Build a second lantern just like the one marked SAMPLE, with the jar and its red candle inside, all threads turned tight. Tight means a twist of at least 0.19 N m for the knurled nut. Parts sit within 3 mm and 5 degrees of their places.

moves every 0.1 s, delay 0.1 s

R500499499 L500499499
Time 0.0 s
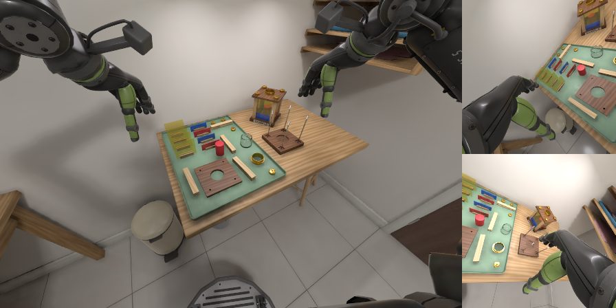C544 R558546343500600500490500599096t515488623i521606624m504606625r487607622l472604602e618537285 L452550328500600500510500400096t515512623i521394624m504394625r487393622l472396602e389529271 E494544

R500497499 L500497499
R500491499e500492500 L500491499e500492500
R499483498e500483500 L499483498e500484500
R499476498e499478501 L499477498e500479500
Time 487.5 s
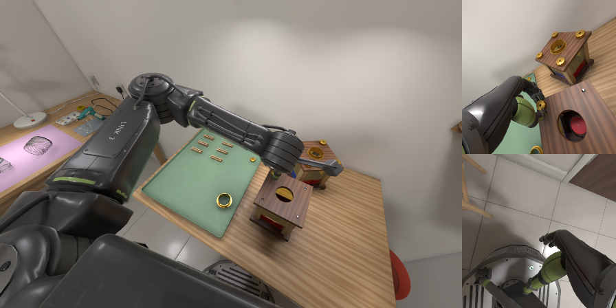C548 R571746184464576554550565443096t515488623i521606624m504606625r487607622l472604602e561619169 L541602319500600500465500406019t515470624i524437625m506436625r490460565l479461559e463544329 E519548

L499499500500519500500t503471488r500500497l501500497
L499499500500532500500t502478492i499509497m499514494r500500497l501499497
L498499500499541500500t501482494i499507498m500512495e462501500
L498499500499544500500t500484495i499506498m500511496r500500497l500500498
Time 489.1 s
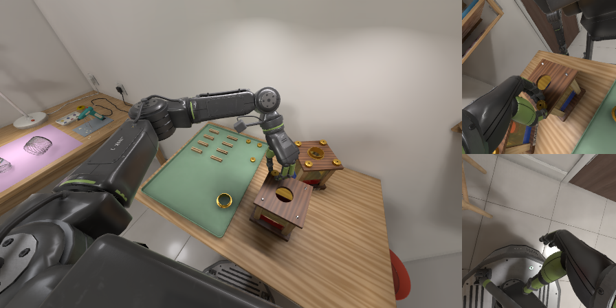C548 R571745184464576554550565443096t515488623i521606624m504606625r487607622l472604602e561619169 L540602319500600500448500586018t515469624i524437625m507436626r490457556l478458551e456559329 E519548

L499499499501546500500t499493498i500502499m500505498
L499499499501532500500t500497500i500501500m500501500e531492495
L499499500500519500500t500501500i500498500m500498500
Lt500502500i500496500m500496500
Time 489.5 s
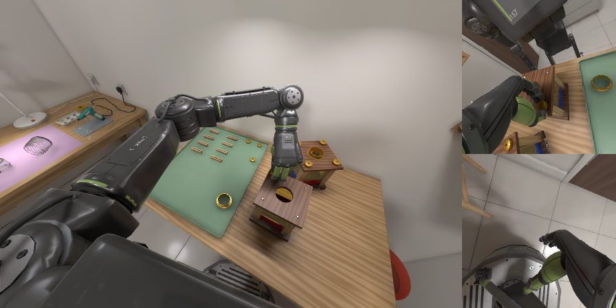C548 R571746184464576554550565443096t515488623i521606624m504606625r487607622l472604602e561619169 L540602319500600499503501600020t516471625i524437625m506437626r490457556l478458551e472557327 E519548

L498500500501500501500t499504499i500494500m500493499
L498500500501487501500t499504500m500494500r500501502l501502503
L499499500501474500500m500497500r500502506l500502505
L498499500500463500500r500501504l500501504e464501506
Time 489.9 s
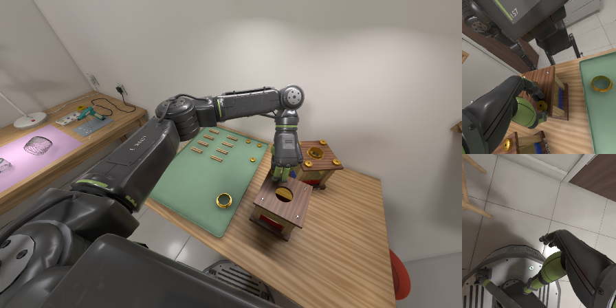C548 R571746184464576554550565443096t515488623i521606624m504606625r487607622l472604602e561619169 L540602319499600500493500600030t515475624i524431625m507430625r490458557l479460552e472557327 E519548

L498500500500456500500r500503504l500501502
L498499500500452500500r500502504l500500502e455496503
L499499500500452499500
L499499500501453499500
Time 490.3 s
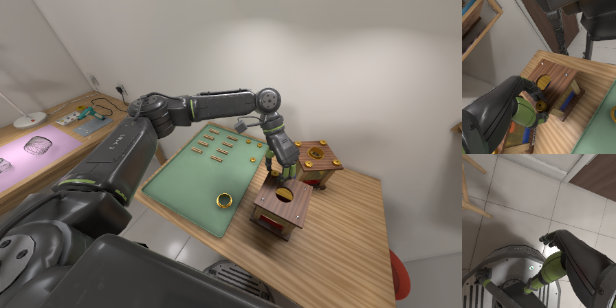C548 R571746184464576554550565443096t515488623i521606624m504606625r487607622l472604602e561619169 L540602319499600500433499575031t515477625i524431625m507430625r490461563l478461556e456557329 E519548

L500500499500454500500r500499501l501500502e470479497
L500498499500458499500r500499501e479470497
L500498500500462499500r500499501
L500499500500465500500l500500501
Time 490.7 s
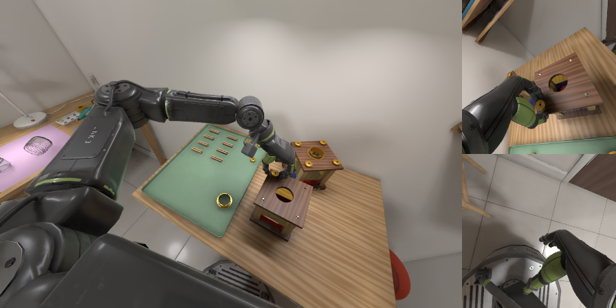C548 R571746184464576554550565443096t515488623i521606624m504606625r487607622l472604602e561619170 L540602319500600500402500518031t515477625i524431625m507430625r490460565l479461558e443549329 E519548

L500500499500465500500r500500501l500500501e501496499
L500500499500464500500e503517503
L500499500500461500500e512521503
L501499501500456500500
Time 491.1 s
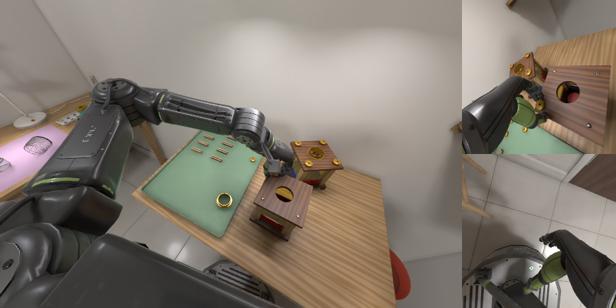C548 R571746184464576554550565443096t515488623i521606624m504606625r487607622l472604602e562619169 L540602319500600500406500466031t515477625i524431625m507430625r490460566l479461559e442547329 E519548

L502500501500452500500
L502499501500451500500t500498500m500502500
L501499500501460501500t500494500i500503501m500505500
L500499500501474501500m500505500e528496498
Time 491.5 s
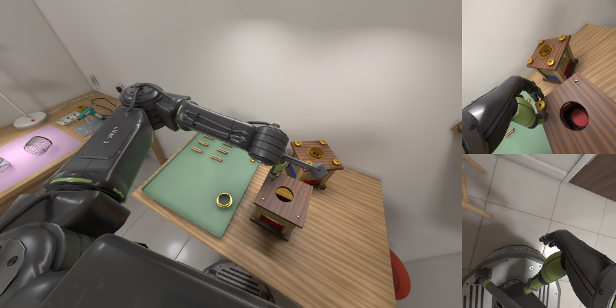C548 R571745184464576554550565443096t515488623i521606624m504606625r487607622l472604602e562619169 L541602319501600499449500414030t515476625i524431625m507431625r490460566l479461559e455550330 E519548

L499500501500487501500t500494500i500504500m500505500
Lt500498499i500502499m500502499
Lt501486496i499507498m499507497r500500498l500500499
Lt503474490i498512496m499512494r500500497l500500497
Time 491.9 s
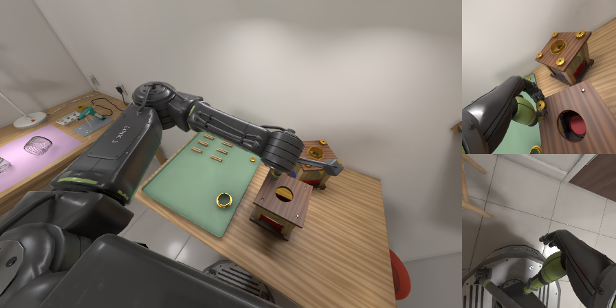C548 R571745184464576554550565443096t515488623i521606624m504606625r487607622l472604602e562619169 L541602319500600500465500406021t515471624i524435625m507435625r490460566l479461559e463549329 E519548

L499499500500507500500t503470488i498513496m499515494l501500497
L499499501500519500500i499513496r500500497
L498499501500532500500t501476491i499510497m500513495r500500497l501499498
L498499501500541500500t500481493i499507498m500510496l501499498e462500500
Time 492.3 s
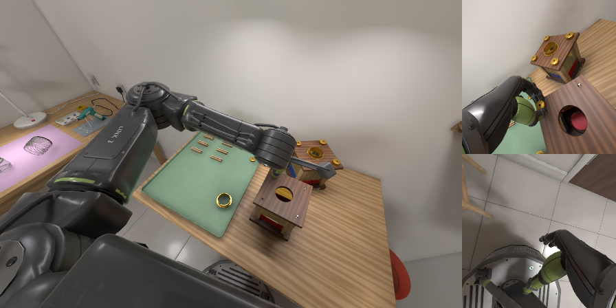C548 R571745184464576554550565443096t515488623i521606624m504606625r487607622l472604602e562619169 L541602319500600500447500415016t517468624i524438624m506436625r490460563l479461556e459549329 E519548

Re496501502 L498499501499546499500r500500497l500500498
L498500501499547499500t499481493i499506498m500509496r500500497l500500498
L498500501500544499500t499484495i499505499m500509497l500500498e478496497
L499499501500541499500t498486495m500508497r500499498l500499498
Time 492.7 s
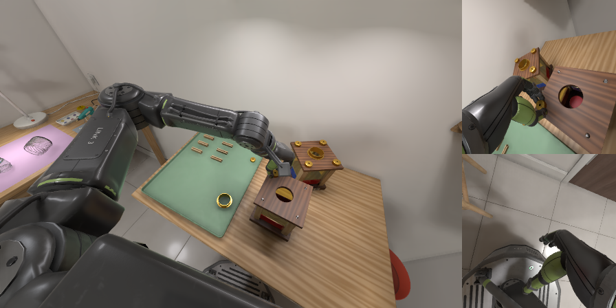C548 R571746184464576554550565443096t515488623i521606624m504606625r487607622l472604602e561619170 L541602319499600500406499466017t516468624i524438625m506436625r490460559l479460553e445550329 E519548

L499499501499539499500l500499498
L499500501499539499500t498487496i499505498r500499498
L499499501500539499500m500508497r499499499l500499499e510510502
L500499501500541500500t498486496i499505498m500509497r499499499
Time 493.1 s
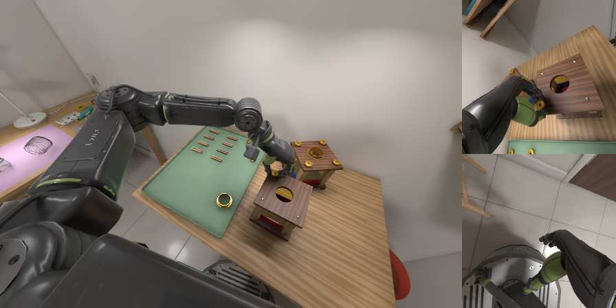C548 R571746184464576554550565443096t515488623i521606624m504606625r487607622l472604602e561619170 L540602319500600500403500524017t516469624i523437625m506435625r491459557l478459551e442551329 E519548

L500499501499545500500t499484495i499506498r499498499
L500499501499548500500t499483494i499507498m499510496
L500499501499549500500e542507500
L500499500499548500500
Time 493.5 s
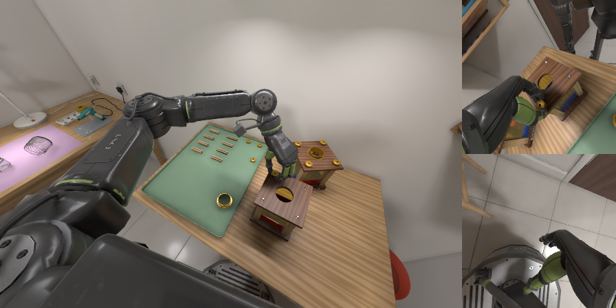C548 R571746184464576554550565443096t515488623i521606624m504606625r487607622l472604602e561619170 L540602319500600500439500580017t516468624i523437624m506435625r490457556l478458551e453557329 E519548

L500499499500549500500
L501499499500542500500t499492498i500503499m500505498e541497494
L500499499500528500500t500499500i500499500m501500500
L500499498500515500500t500502500i500497500m500497500
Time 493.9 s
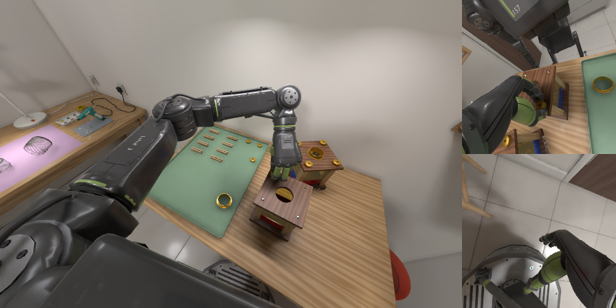C548 R571745184464576554550565443096t515488623i521606624m504606625r487607622l472604602e561619169 L540602319500600500499500600018t516469624i524437625m506435625r490457556l478458551e471557327 E519548

Lt500503500i500496500m500495500
L499499499t499503499i500496500
Li500498500
hold
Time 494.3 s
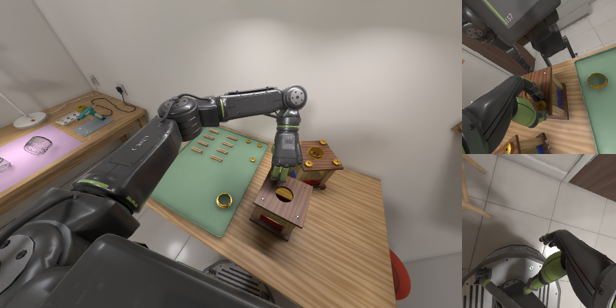C548 R571745184464576554550565443096t515488623i521606624m504606625r487607622l472604602e561619169 L540602319500600500507500600026t516473624i524433625m506431625r490457556l478458551e474557327 E519548

Lt500501500r500500501l500500501
Lt500502500i500499500r500500503l501502503
L499499500500494500500t499502501i500498501r500501503l501503504
L499499500500482500500r500502506l501502505
L498500500500470500500l500501504e471501506
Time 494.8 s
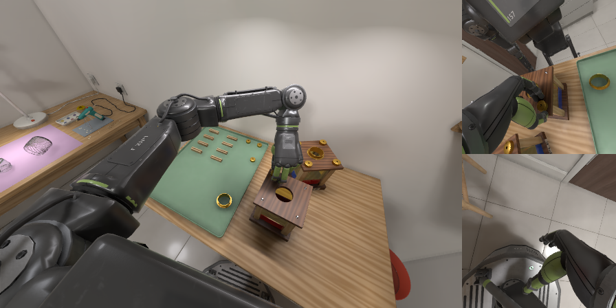C548 R571745184464576554550565443096t515488623i521606624m504606625r487607622l472604602e561619169 L540602319500600500500500600030t515475624i524431625m506430625r490458559l479461554e473557327 E519548

L498500500500460500500r500500504l500500503
L498499500500454500500r500500502
L499499500500452500500r500500502l500500502e456495502
L499499500500453499500
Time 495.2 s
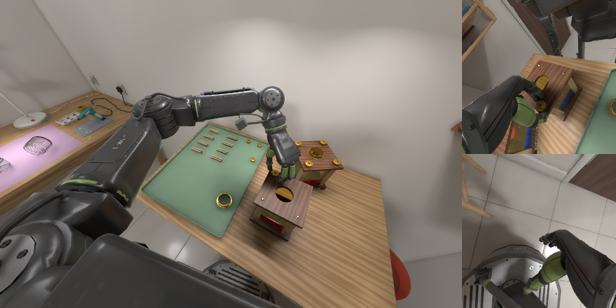C548 R571745184464576554550565443096t515488623i521606624m504606625r487607622l472604602e561619169 L540602319499600500442499581030t515476624i524431626m506430625r490459564l478461558e459557329 E519548

L499499500500453499500r500500502
L500499499500456499500e473475497
L500499499500461499500
L500498499500464500500
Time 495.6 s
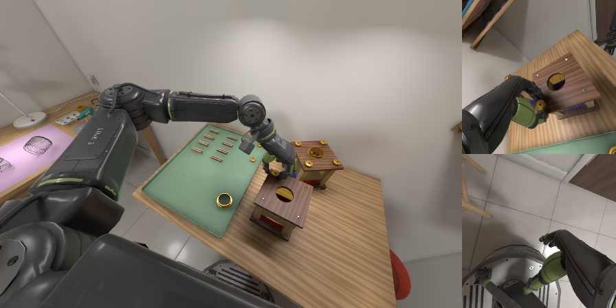C548 R571745184464576554550565443096t515488623i521606624m504606625r487607622l472604602e561619169 L540602319500600500404500527030t515476624i524431626m506430625r490459566l478461559e444550329 E519548

L500499499499464500500
L500499500500464500500e500502501
L500500500500464500500e507521503
L501500501500459500500
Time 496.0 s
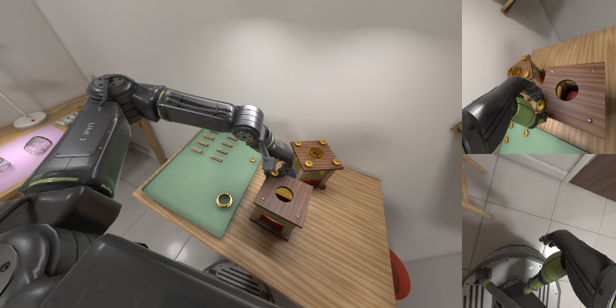C548 R571746184464576554550565443096t515488623i521606624m504606625r487607622l472604602e561619170 L540602319500600500403500474030t515476624i524431626m506430625r490459566l478461559e442545328 E519548

L501499501500453500500
L501499501501451500500
L502499500501454501500t500495500i500505500m501505500
L501499500500466501500
